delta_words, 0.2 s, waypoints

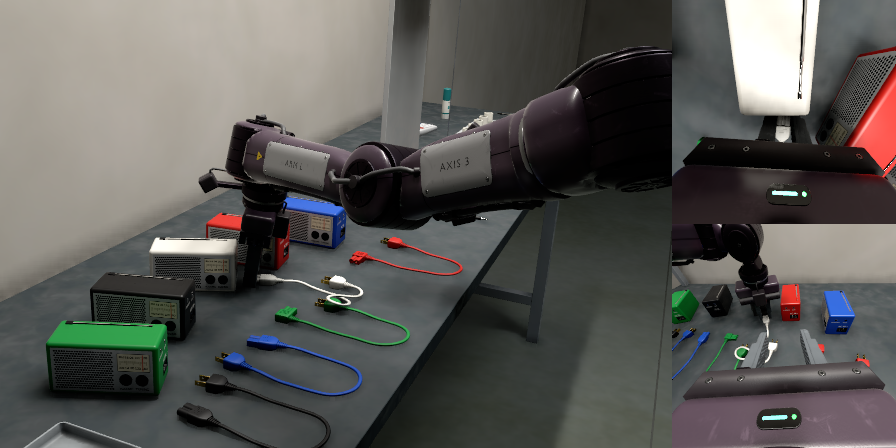R 116 388 1158, -92 34 19, 20 0 98, 46. L -112 504 1135, -13 99 0, 2 0 100, 18. Camera 1319, 2 34 94, 100 -5 0

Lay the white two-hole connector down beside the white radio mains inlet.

R right 0 tipaway 0 L left 3 down 3 away 1 tipaway 0 close 18
